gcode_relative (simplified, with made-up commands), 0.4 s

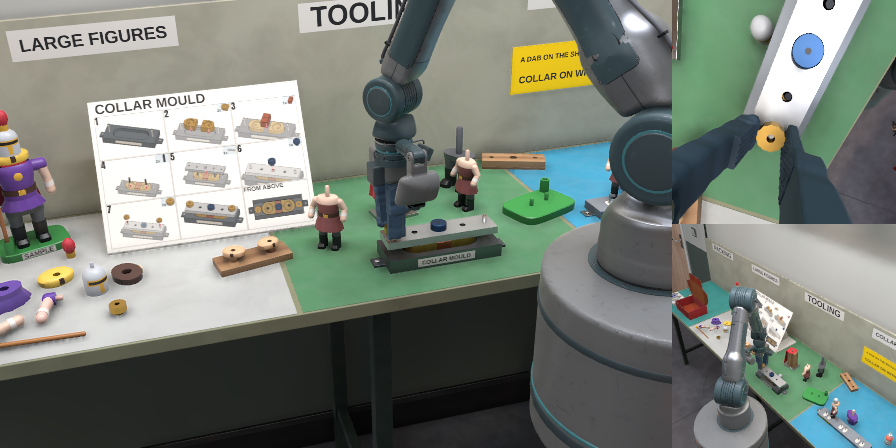R 431 186 71, 0 0 -100, -100 10 0, 28. Base. Camera -608 779 691, 81 -37 -45, -44 -90 -5

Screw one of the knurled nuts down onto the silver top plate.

G91 G1 X6.6 Y9.0 Z-0.2 A-0.1 B-0.1 C-48.4 S0.0
